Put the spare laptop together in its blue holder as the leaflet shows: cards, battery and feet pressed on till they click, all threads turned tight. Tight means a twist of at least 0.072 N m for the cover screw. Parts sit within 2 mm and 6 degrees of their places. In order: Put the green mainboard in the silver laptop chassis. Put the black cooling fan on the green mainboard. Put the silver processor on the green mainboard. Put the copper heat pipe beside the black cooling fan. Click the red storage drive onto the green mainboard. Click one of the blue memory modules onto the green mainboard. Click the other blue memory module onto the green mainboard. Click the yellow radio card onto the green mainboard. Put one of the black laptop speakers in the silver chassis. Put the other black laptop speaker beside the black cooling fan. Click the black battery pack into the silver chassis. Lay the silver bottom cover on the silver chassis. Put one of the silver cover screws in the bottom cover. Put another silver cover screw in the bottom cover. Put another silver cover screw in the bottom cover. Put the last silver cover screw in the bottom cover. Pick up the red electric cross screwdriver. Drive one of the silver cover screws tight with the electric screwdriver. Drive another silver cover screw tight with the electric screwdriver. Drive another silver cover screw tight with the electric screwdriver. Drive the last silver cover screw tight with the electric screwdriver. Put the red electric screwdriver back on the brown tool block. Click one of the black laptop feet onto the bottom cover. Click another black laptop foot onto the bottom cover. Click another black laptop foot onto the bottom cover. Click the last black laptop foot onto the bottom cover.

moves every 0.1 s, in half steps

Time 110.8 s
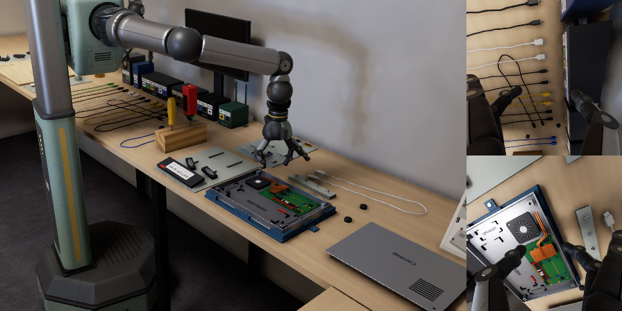C525 R536663595500600499590500543059t500461645i523602629m500538646r477603629e467569583 L390640813499600500587500550079t500553645i523399631m500457647r477399631e321556829

R483488575501422502500 Lt500491500m500505500
R485488574501422502500 Lt500491500m500505500
R482488573501422502500e507488510 Lt500491500m500504500
R477490570501424502500e508488507 Lt500491500
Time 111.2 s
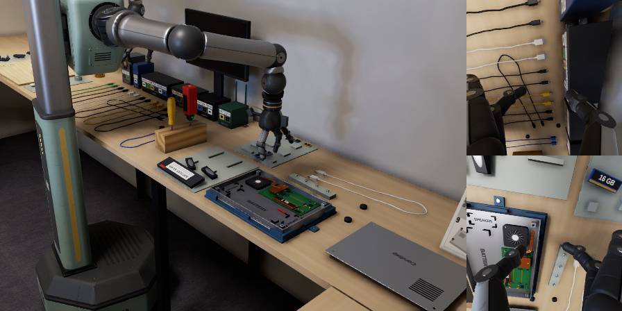C525 R532660612500600499551501586059t500461645i523602629m500538646r477603629e468568584 L391640813499600500587500550064t500544645i523399631m500463647r477399631e321556829

R470492570500420500500e504492502 Lt500496500m500501500
R463496567500420500500 Lt500494499i500500499m500514497r500500499
R461498564501422502500 Lt500500499i500498498m500501500r500498498
R462498563501424502500 Lt500497500i500498498r500498498
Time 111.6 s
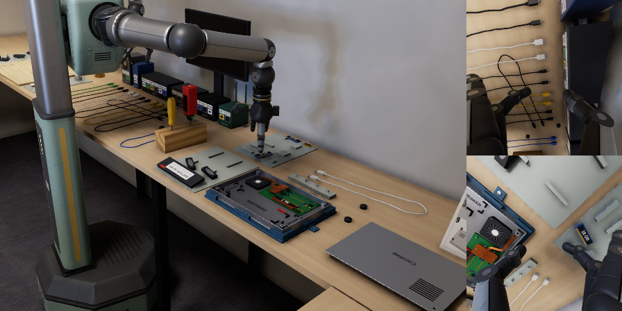C525 R525660626501600499493501600059t500461645i523602629m500538646r477603629e469567584 L390640813500600500587500550053t500540644i523401632m500469646r477401632e321556829

R462498566501422502500 Lt500498500i500496496m500494501r500496496
R458498564501420502500
R451498554501420502500
R442498543501422502500e498492497 Li500498498r500498498
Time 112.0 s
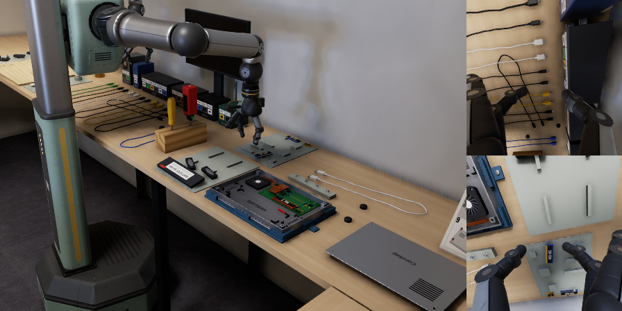C525 R515660639500600500438500578059t500461645i523602629m500538646r477603629e470567586 L390640813499600500587501550056t500538645i523401632m500465647r477401632e321556829

R436496528500424500500
R431490521500422500500
R436478518501422502500
R444466519501426502500 L501492494
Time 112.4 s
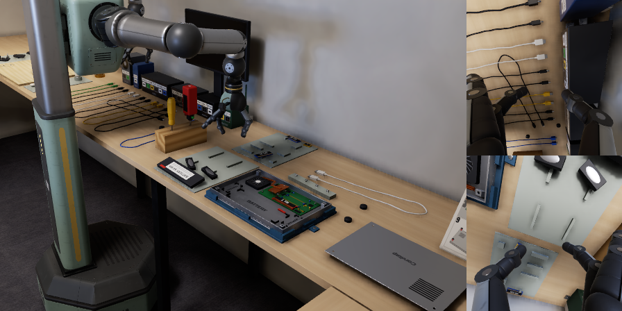C525 R501657644501600500405500530059t500461645i523602629m500538646r477603629e467567583 L390640813500600500586500550056t500538645i523401633m500465647r477401633e321557829

R450460517500432503500 L511472484500496500500i500497498r500497498e517470500
R458460517498438501500e497484500 L518456477500494500500e522452499
R459458515500438500500e497468502 L521448472500494500500i500496496r500496496
R459456515501436502500e497460502 L519448468500494500500
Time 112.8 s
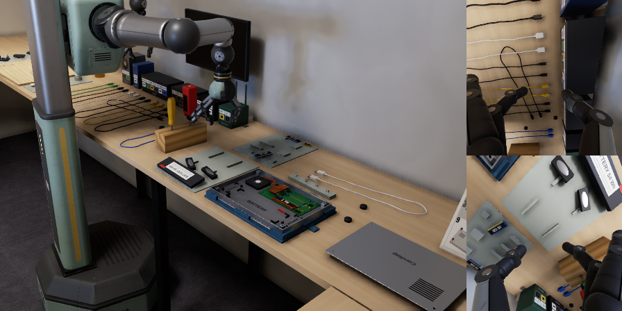C525 R493649647500600500401501488059t500461645i523602629m500538646r477603629e466563582 L394633809499600500585500553056t500538645i523399631m500465647r477399631e325549829

R461456514500438503500e500460507 L521444467500494500500i500498498r500498498
R465464513498450501500e502466506 L523440468499494498500
R474476509500466500500e500478507 L521450472499494498500
R488488504500482500500 L510472483
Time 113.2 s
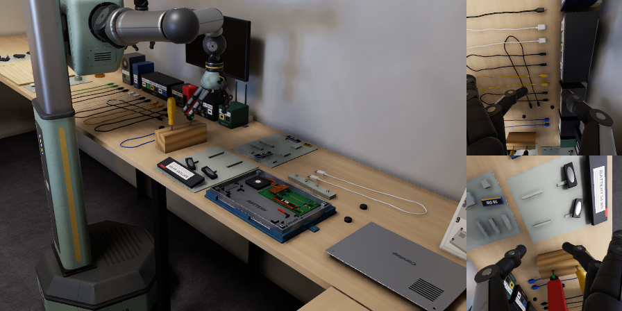C525 R485641650500600500413500450059t500461645i523602629m500538646r477603629e465557582 L399620802500600500582500557056t500538645i523397629m500465647r477397629e331539827

hold
hold
hold
R497498500
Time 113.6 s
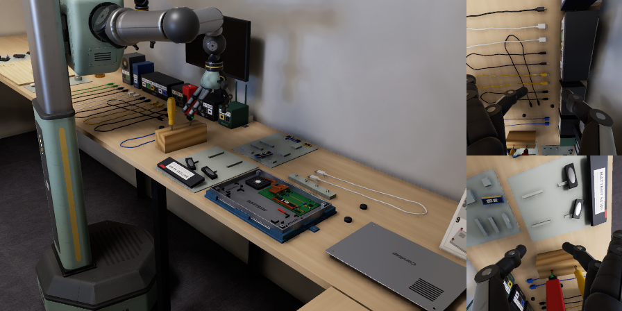C525 R485641650500600500414500450059t500461645i523602629m500538646r477603629e465557583 L399620802500600500582500557056t500538645i523397629m500465647r477397629e331538827

hold
B498497499
B493490498
B487482496
B481474494
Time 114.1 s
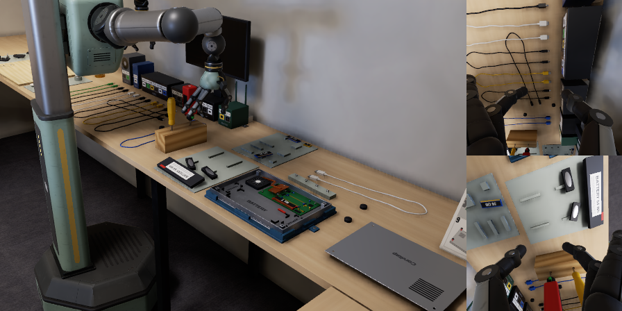C525 R485641646500600499413499450059t500461645i523602629m500538646r477603629e464557577 L400620798500600499582500557056t500538645i523397629m500465647r477397629e331538822

B476467493
B471461492
L500498497 B467455490
B464452489
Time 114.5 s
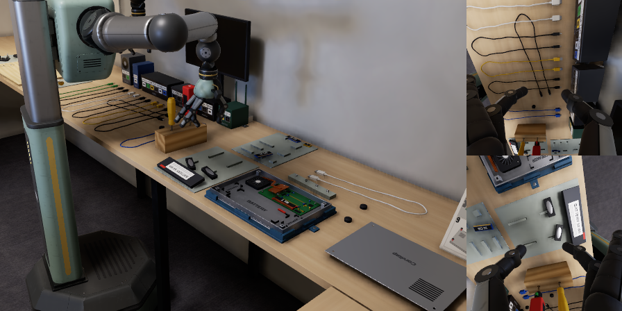C525 R481641621500600500412500452059t500461645i523602629m500538646r477603629e459557554 L400620775500600500584500555056t500538645i523397629m500465647r477397629e333538802

B461448488
B460446487
B460445487
B460446488
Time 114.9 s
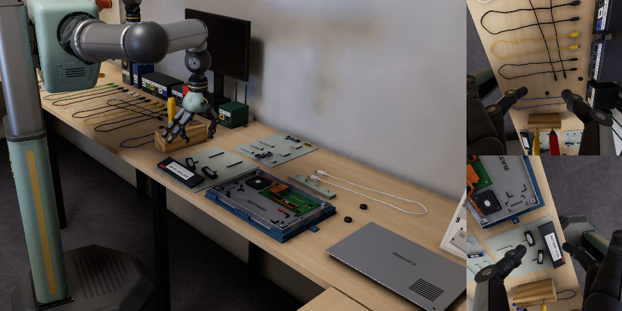C525 R476641592500600500411500455059t500461645i523602629m500538646r477603629e450557522 L400620749500600500585500552056t500538645i523397629m500465647r477397629e334538775

B460447488
B463451489
B467455490
B471460491
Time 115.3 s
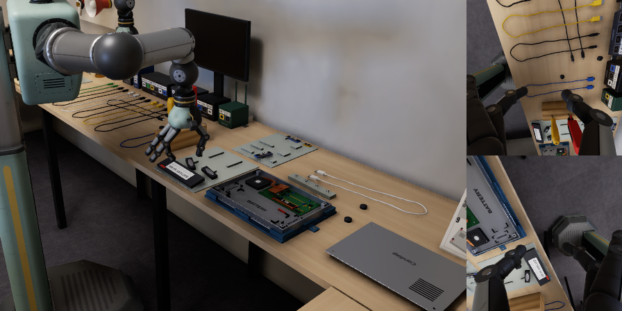C525 R468641556500600500409500459059t500461645i523602629m500538646r477603629e441557491 L399619716500600500587500549056t500538645i523397629m500465647r477397629e334538748

B475466492
B479472493
B485480495
B491488497
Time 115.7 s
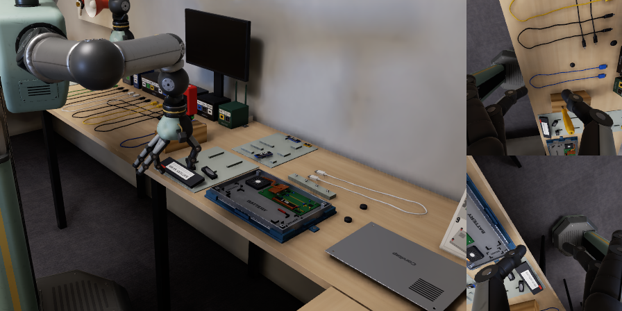C525 R464641539500600500408500461059t500461645i523602629m500538646r477603629e436556475 L398619700500600500588500547056t500538645i523397629m500465647r477397629e333538733

B497495499
B504495499
B510489498
B515480496
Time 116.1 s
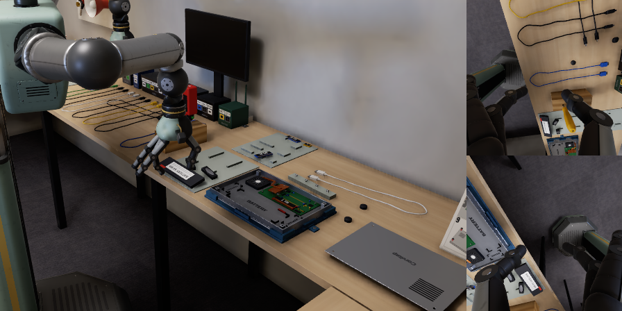C525 R465641537500600499408500461059t500461645i523602629m500538646r477603629e438556472 L400620698500600500589500546056t500538645i523397629m500465647r477397629e336538731

B520472494
B526465492
B530459491
B534454491
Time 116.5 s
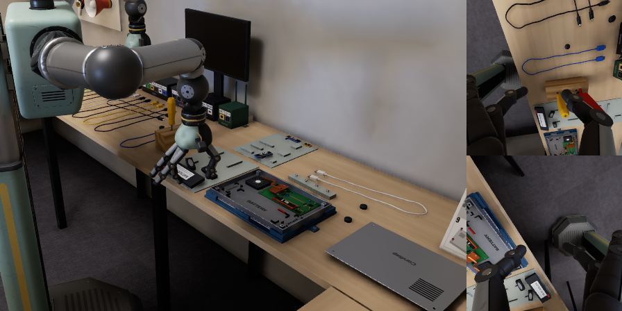C525 R480641524500600500407500463059t500461645i523602629m500538646r477603629e450557460 L418620687500600500590500544056t500538645i523397629m500465647r477397629e355538722

B537451490
B540448489
B540447488
B540446488
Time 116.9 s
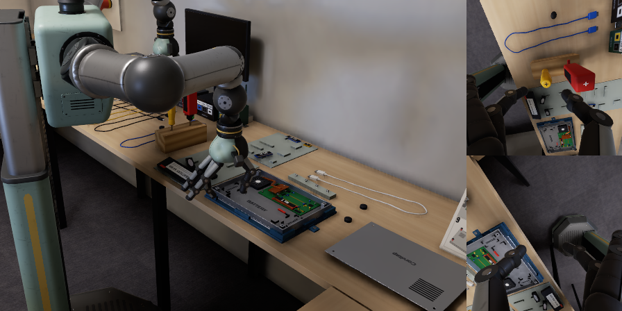C525 R503641506500600500406500466059t500461645i523602629m500538646r477603629e470557443 L446620670500600500591500541056t500538645i523397629m500465647r477397629e383538707

B541445488
B539448489
B537450489
B533455490
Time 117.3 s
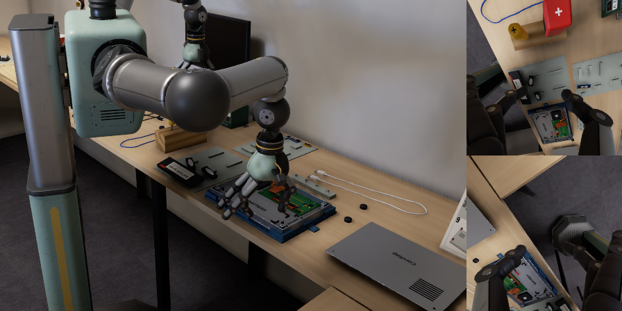C525 R524641485500600500405500470059t500461645i523602629m500538646r477603629e489557424 L473620652500600500592500538056t500538645i523397629m500465647r477397629e412538691

B530460492
B526467493
B520474494
B514481495
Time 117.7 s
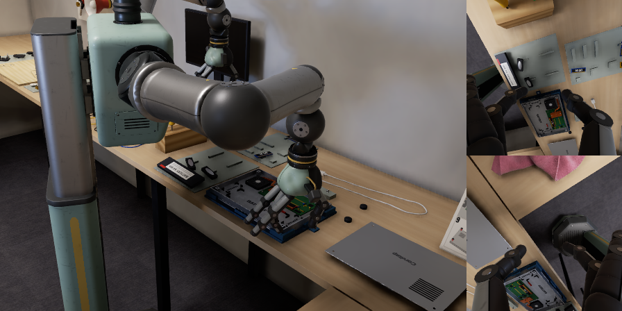C525 R538642472500600500404500472059t500461645i523602629m500538646r477603629e502557411 L491620639500600500593500536056t500538645i523397629m500465647r477397629e430538680

B508489498
hold
hold
hold
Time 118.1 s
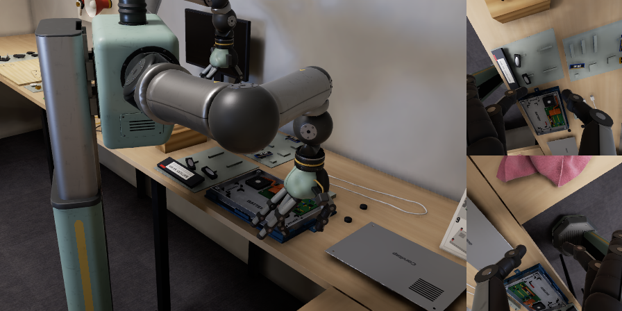C525 R540641470500600500404500472059t500461645i523602629m500538646r477603629e504557409 L494620637500600500593500536056t500538645i523397629m500465647r477397629e433538678

hold
hold
hold
hold
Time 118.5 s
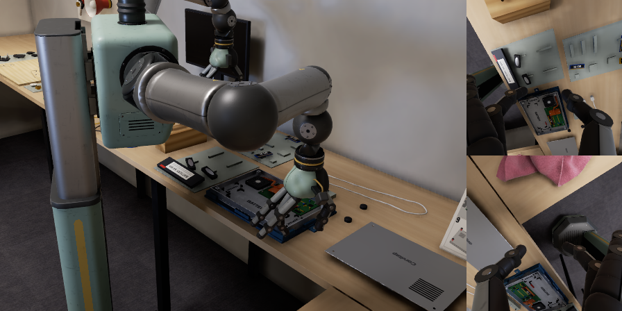C525 R540641470500600500404500472059t500461645i523602629m500538646r477603629e504557409 L494620638500600500593500536056t500538645i523397629m500465647r477397629e434538678

hold
hold
hold
L511514504500498500500
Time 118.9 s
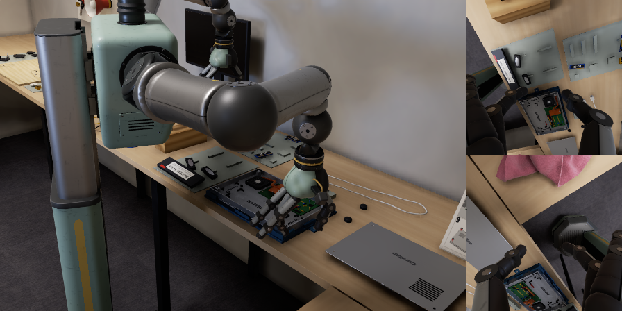C525 R540641470500600500404500472059t500461645i523602629m500538646r477603629e504557409 L494620638500600500593500536056t500538645i523397629m500465647r477397629e434538678

L524532509500496500500
L539552516500496500500
L548564521500494500500
L552572523500492500500
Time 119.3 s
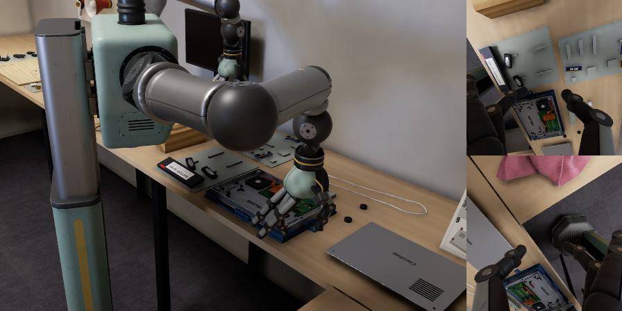C525 R540641470500600500404500472059t500461645i523602629m500538646r477603629e504557409 L502630641499600500592501539056t500538645i523397629m500465647r477397629e442540678

L553570521500492497500
L554570522500492497500
L554570522500492497500e555536497
L554572522502494499500e554550499
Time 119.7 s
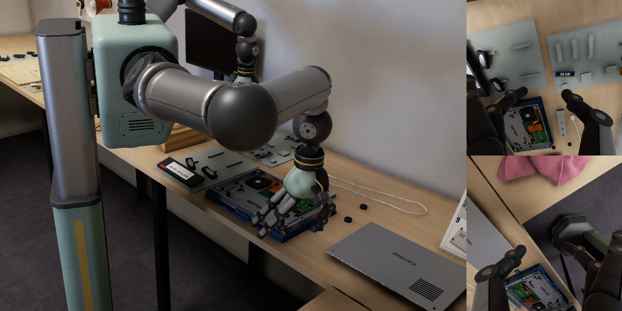C525 R540641470500600500404500472059t500461645i523602629m500538646r477603629e504557409 L514646646500600500589500545056t500538645i523397629m500465647r477397629e454545677

L554572522500494500500e552550496
L552570523499492498500e551554492
L551568522500492497500
L540556517500494497500
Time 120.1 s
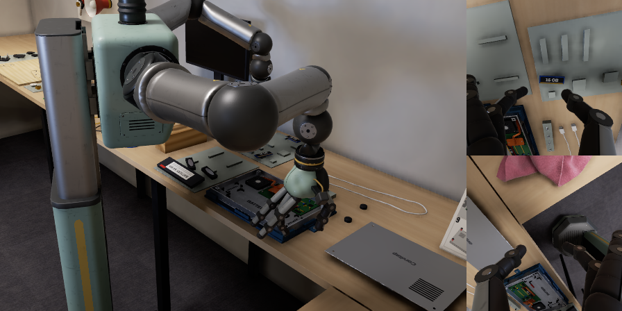C525 R540641470500600500404500472059t500461645i523602629m500538646r477603629e504557409 L526662650499600500587501549056t500538645i523397629m500465647r477397629e465556675

L528538511
L514518505502498499500
hold
hold
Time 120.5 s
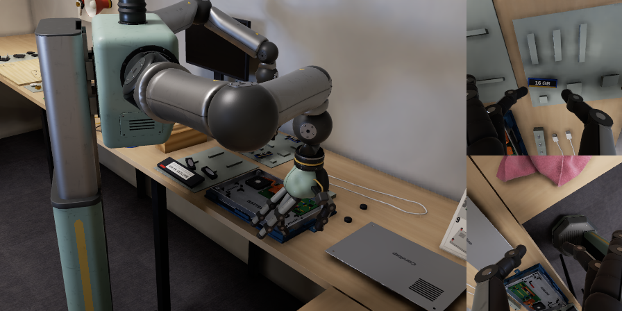C525 R540641470500600500404500472059t500461645i523602629m500538646r477603629e504557409 L530668652500600500586500551056t500538645i523397629m500465647r477397629e469559674

hold
L498498501
hold
hold
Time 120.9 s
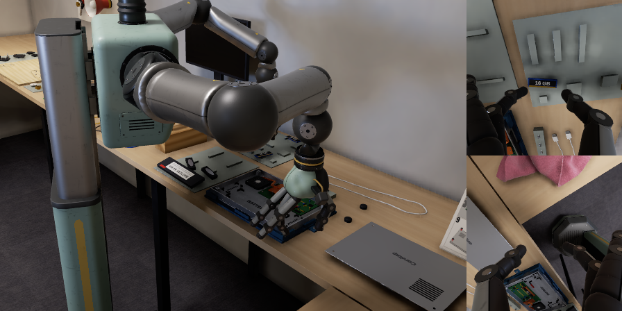C525 R540641470500600500404500472059t500461645i523602629m500538646r477603629e504557409 L530668652500600500586500551056t500538645i523397629m500465647r477397629e469559674

hold
L498508497
L498518494497498500500
L498530491
L499536488
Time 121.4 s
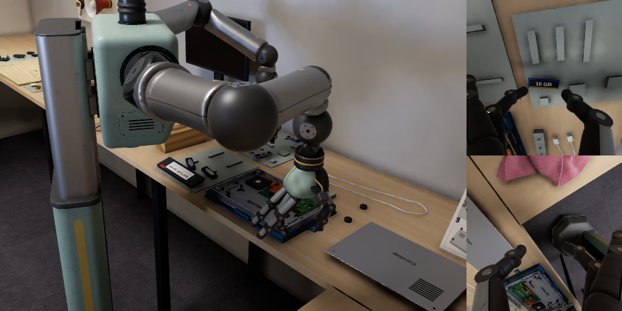C525 R540641470500600500404500472059t500461645i523602629m500538646r477603629e504557409 L530672651500600499586501552056t500538645i523397629m500465647r477397629e470561674

L497532492
L499522496499500498500
L498514497e500520503
Re504498502 L497510500e497520500
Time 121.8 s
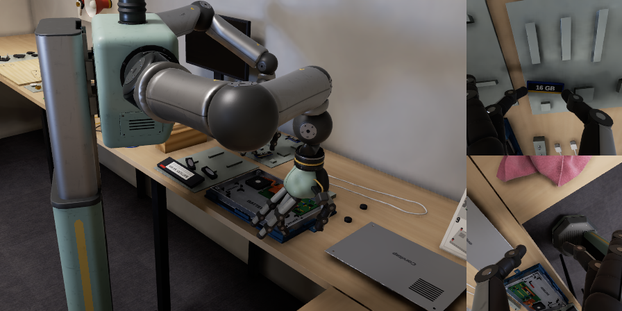C525 R540641470500600500404500472059t500461645i523602629m500538646r477603629e504556409 L530677649500600499586500552056t500538645i523397629m500465647r477397629e471565673

L497508502e500518500
L498506501e503510498
hold
hold
